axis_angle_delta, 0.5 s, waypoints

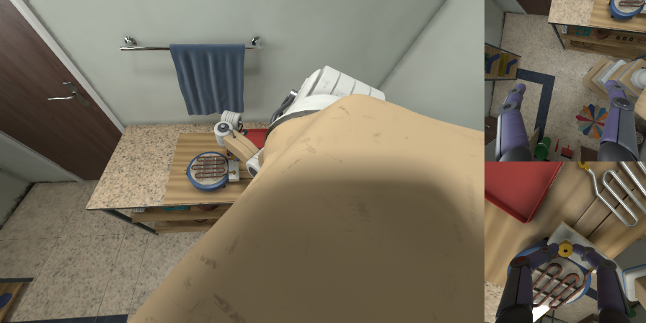R 322 -482 125, -1 0 -100, -91 42 0, 19, tips 0 -17 145, 0 18 146. L 300 275 593, 38 -20 -90, -71 -69 -15, 126, tips 0 75 146, 0 -74 147. Base. Head -63 55. Camera 70 -64 788, 25 -51 -82, -89 -46 2

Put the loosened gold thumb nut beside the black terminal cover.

right position: 0.0 0.0 0.1; rotation: 0.00 0.00 1.00 64.0; gripper: 0.4; thumb: 0.0 1.2 -0.4; index: 0.0 -2.1 -0.9
left position: 0.0 0.0 0.0
base: 0.0 0.0 0.0
head: 0.1 0.0
